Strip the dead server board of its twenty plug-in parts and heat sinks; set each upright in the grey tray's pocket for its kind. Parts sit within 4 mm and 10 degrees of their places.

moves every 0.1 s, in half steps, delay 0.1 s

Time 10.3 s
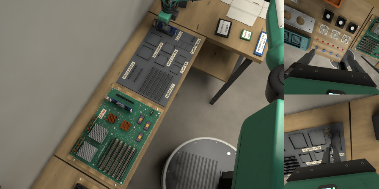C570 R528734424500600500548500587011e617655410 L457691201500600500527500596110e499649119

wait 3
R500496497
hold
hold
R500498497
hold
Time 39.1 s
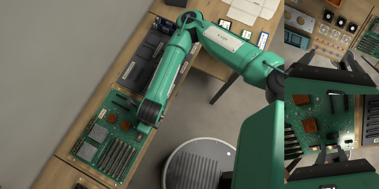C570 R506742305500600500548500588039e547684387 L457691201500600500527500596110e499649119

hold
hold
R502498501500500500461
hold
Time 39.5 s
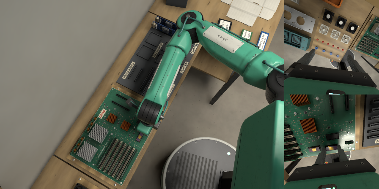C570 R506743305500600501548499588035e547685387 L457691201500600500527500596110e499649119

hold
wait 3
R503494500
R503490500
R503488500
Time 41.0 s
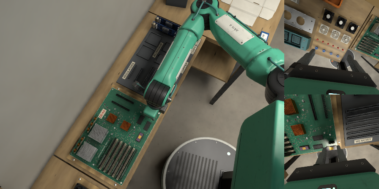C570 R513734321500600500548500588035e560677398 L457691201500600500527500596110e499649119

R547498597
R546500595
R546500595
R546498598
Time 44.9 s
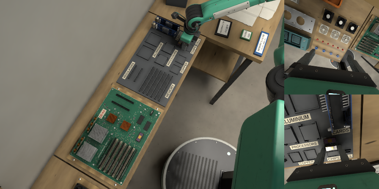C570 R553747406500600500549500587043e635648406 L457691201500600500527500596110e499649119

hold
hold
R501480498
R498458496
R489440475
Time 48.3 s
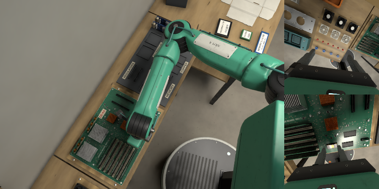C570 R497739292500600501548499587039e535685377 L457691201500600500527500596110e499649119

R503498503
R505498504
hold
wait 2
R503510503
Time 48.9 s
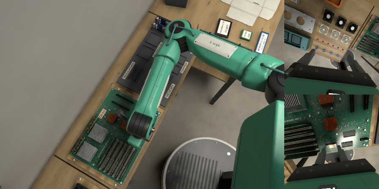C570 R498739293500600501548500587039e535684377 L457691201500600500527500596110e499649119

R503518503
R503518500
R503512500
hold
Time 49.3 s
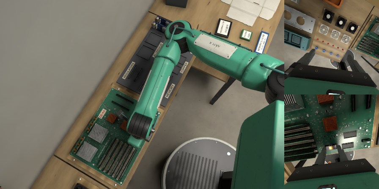C570 R498743293500600501548499587039e536686377 L457691201500600500527500596110e499649119

R502500501
R502500501500500500461
hold
hold
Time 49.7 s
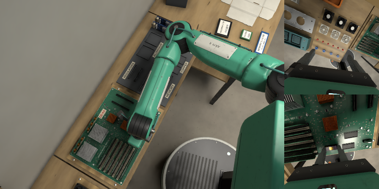C570 R498743293500600501548499587035e536686377 L457691201500600500527500596110e499649119

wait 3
R502496501
R502490501
R502488501
R503486503
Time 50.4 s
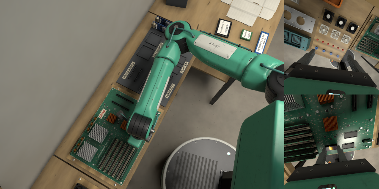C570 R498742293500600501548499587035e536686377 L457691201500600500527500596110e499649119

R505474504
R508458509
R522454536
R539460566
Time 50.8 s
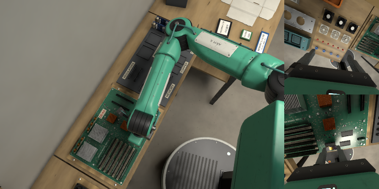C570 R500734296500600501548499587035e538682381 L456691200500600500527500596110e499649119

R549476588
R553490596
R556496596
R554498594
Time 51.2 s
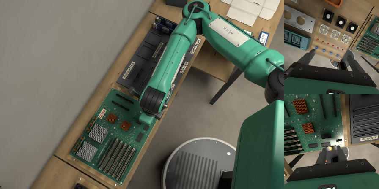C570 R509731314500600500548500587035e551678393 L457691201500600500527500596110e499649119

R554500594
R554500597
R553500596
R554498594500500500500
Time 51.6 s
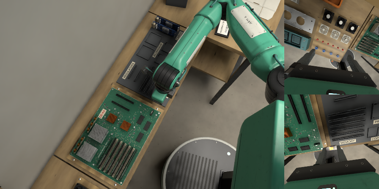C570 R521731335500600500548500588035e577671406 L457691201500600500527500596110e499649119

R556498596
R554500594
R553500596
R553498596
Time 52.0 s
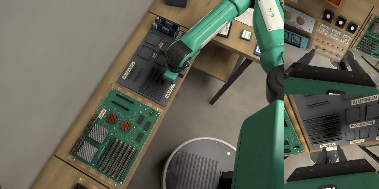C570 R534731359500600500548500588035e610660411 L457691201500600500527500596110e499649119

R552498593
R552498593
R554500597
R554500597
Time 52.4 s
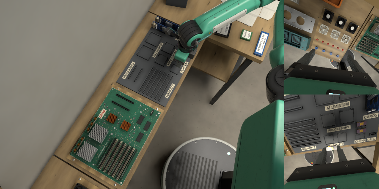C570 R545731377500600500548500588035e626652408 L457691201500600500527500596110e499649119

R556504596e563470477
R552514590e551478480
R541532573e527486489
R532548555e508498496
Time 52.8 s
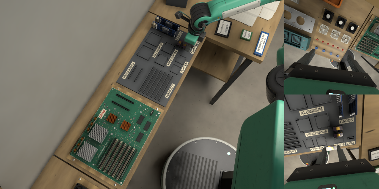C570 R557735399500600500548500588035e642644403 L457691201499600500527500596110e499649119

R517544530e495500503
R508530509e492506504
R503512500e492502504
Re496504502
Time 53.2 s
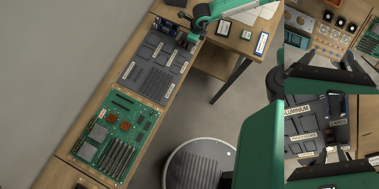C570 R559743403500600500548500588035e642644403 L457691201500600500527500596110e499649119

hold
hold
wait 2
R500498497
R498498496
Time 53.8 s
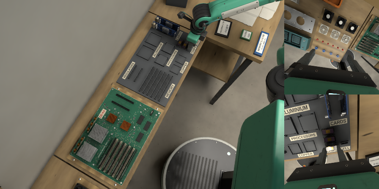C570 R559743403500600500548500588035e641645403 L457691201500600500527500596110e499649119

hold
hold
hold
R504508498
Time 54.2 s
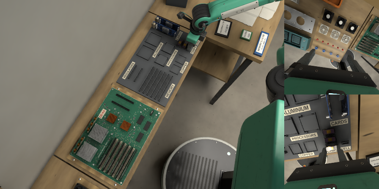C570 R559743403500600500548500588035e641645403 L457691201500600500527500596110e499649119

R504516498
R501514498
R500510500
R501508498
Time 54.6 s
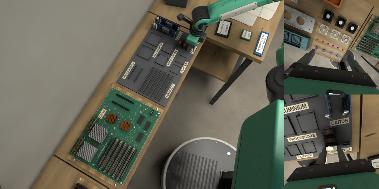C570 R559746403500600500548500588035e640645404 L457691201500600500527500596110e499649119

R501506498
hold
hold
hold
R501502498500500500510
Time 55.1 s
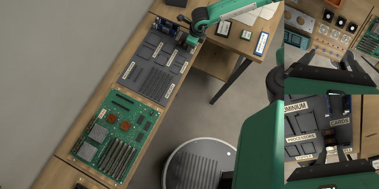C570 R559747403500600500548499588035e639645404 L457691201500600500527500596110e499649119

R501502498500500500508
hold
hold
hold
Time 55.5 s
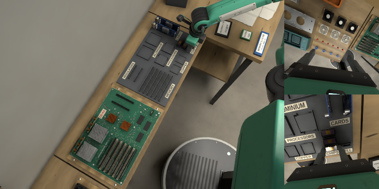C570 R559747403501600500548499588044e639646404 L457691201500600500527500596110e499649119

hold
R501482498500510500500
R501464496499520502500
R494450485499528502500
R491458480500526500500
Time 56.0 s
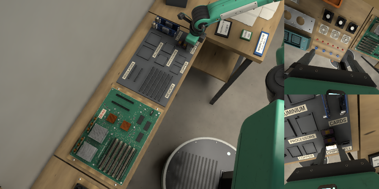C570 R559742403500600500557500582043e642644403 L457691201500600500527500596110e499649119

R495480488
hold
hold
R496486489500510500500
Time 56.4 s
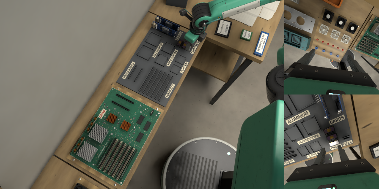C570 R557738400500600500564500577043e642644403 L457691201500600500527500596110e499649119

R488476474500520500500
R473478451500526500500
R463484432500532500500
R457492423500536500500
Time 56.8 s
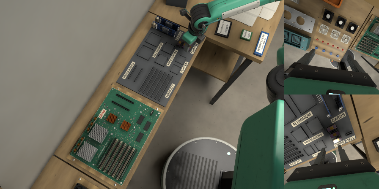C570 R553734393500600500576500566043e638646405 L457691201499600500527500596110e499649119

R456496419500536500469
R455498416500536500500
R454498418500536500500
R454498418500536500500
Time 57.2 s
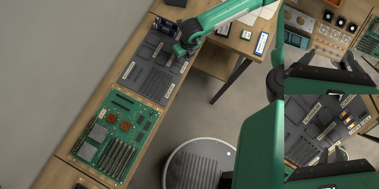C570 R544734377500600501589499545013e627652408 L457691201500600500527500596110e499649119

R454498418499536502500
R454498418499536502500e410540505
R454500418500538500500e402538502
R454498418500536500500e396536494
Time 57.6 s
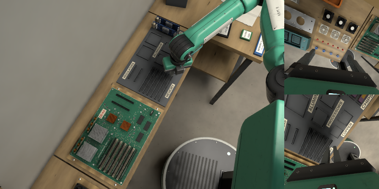C570 R532734357500600500599500516012e603663411 L457691201500600500527500596110e499649119

R455498416500536500500
R456498419500536500500
R456500419499536502500
R456500419499536502500
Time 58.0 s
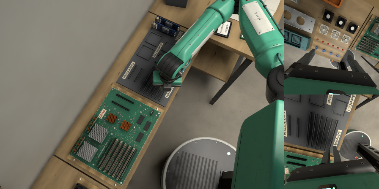C570 R521734339500600501599500488012e581671407 L457691201500600500527500596110e499649119

R457502423500536500500
R463504432500536500500
R471508444500534500500
R483510465500526500500
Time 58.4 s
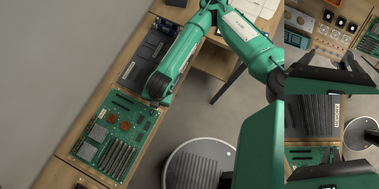C570 R512735323501600501592500461012e563679399 L457691201500600500527500596110e499649119

R493512481500514503500
R498508493500506503500
hold
hold
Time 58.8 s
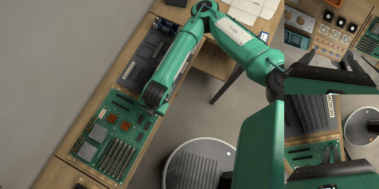C570 R510737319500600501588500452012e561681397 L457691201500600500527500596110e499649119

hold
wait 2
R503498503
hold
hold
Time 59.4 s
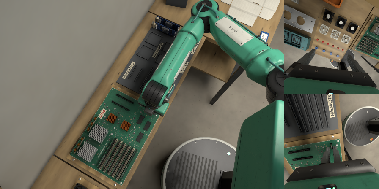C570 R510737320500600501588501452012e561681397 L457691201500600500527500596110e499649119

hold
R502508501
R502518501
R502518501
R501512498
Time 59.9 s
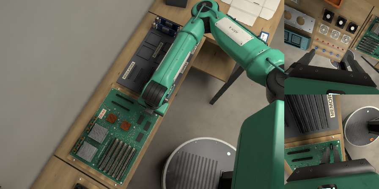C570 R510740320500600501588501452012e561682397 L457691201500600500527500596110e499649119

R503506500
hold
hold
R503498500500500500488
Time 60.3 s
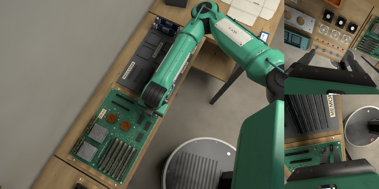C570 R510741320500600501588501452012e561683397 L457691201500600500527500596110e499649119

hold
hold
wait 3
R500494500
R500490500
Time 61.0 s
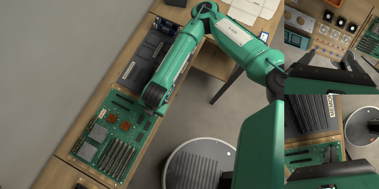C570 R510741320500600501588500452002e561683397 L457691201500600500527500596110e499649119

R500488500
R500486500
R502478501
R506472508e504480508
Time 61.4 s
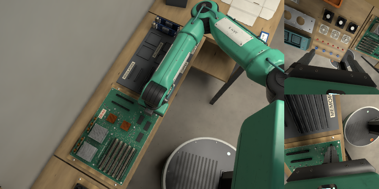C570 R510739320500600501588500452002e561682397 L457691201500600500527500596110e499649119

R518476531
R532484555
R544490576498500499500
R550496586
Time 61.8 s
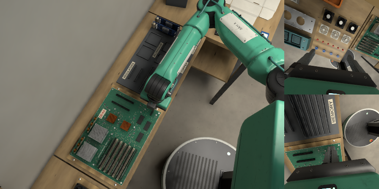C570 R515734328500600501588500452002e573675404 L457691201500600500527500596110e499649119

R552498590
R551498592
R551498589
R552500590
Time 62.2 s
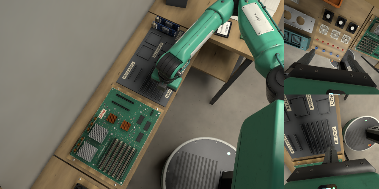C570 R526734348500600500588500452002e598666410 L457691201500600500527500596110e499649119

R551500592
R551498592
R551498589
R551498589
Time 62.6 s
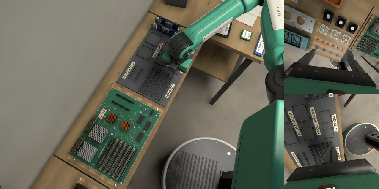C570 R536734366501600500588500452002e615658410 L457691201500600500527500596110e499649119

R552498590
R552498590
R552498590e562468482
R551500589
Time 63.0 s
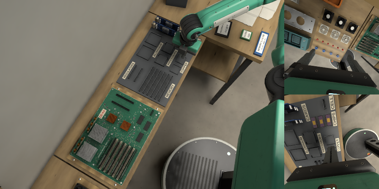C570 R549734389501600500588499452002e636647406 L457691201500600500527500596110e499649119

R551500589
R550504586
R545512577
R537518562
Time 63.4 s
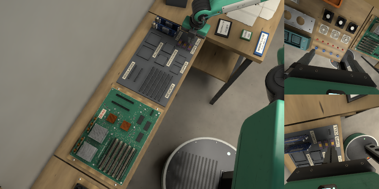C570 R559735408501600500588499452002e644641402 L457691201500600500527500596110e499649119

R522520539
R512520517
R505512504
hold
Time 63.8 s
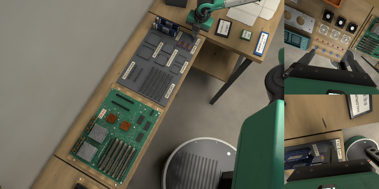C570 R564740416501600500588499452002e644641402 L457691201500600500527500596110e499649119

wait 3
R500498497
hold
R501496496
hold
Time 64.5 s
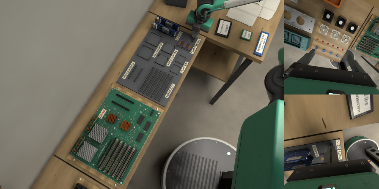C570 R563740416501600500588499452002e644641402 L457691201500600500527500596110e499649119

R501498498
hold
R501504498
R501510498
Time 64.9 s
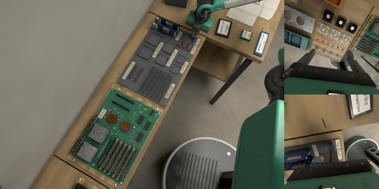C570 R563740416501600500588499452002e644641402 L457691201500600500527500596110e499649119

R501514498
R501514498
R501514498
R501512498
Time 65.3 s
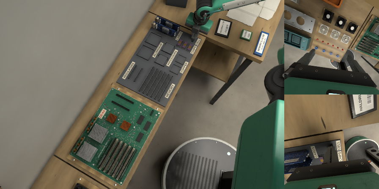C570 R563743416501600500588499452002e643642402 L457691201500600500527500596110e499649119

R501508498
hold
hold
R503500500500500500510
hold
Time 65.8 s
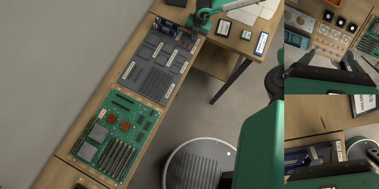C570 R563744415501600500588499452002e642642403 L457691201500600500527500596110e499649119

hold
hold
R501498498
hold
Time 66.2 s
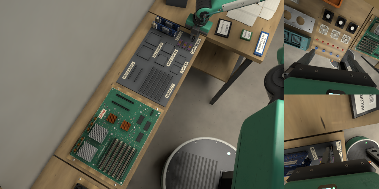C570 R563745416501600500588499452012e642642403 L457691201500600500527500596110e499649119

hold
R501480498
R498462493
R483452473e511504496
R465454448
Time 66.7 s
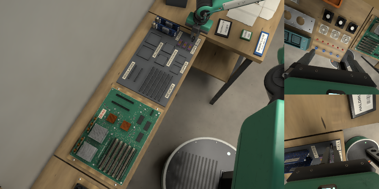C570 R563741415501600500588499452012e643641402 L457691201500600500527500596110e499649119

R450470429
R440486416500500500531
R438494415
R438498412
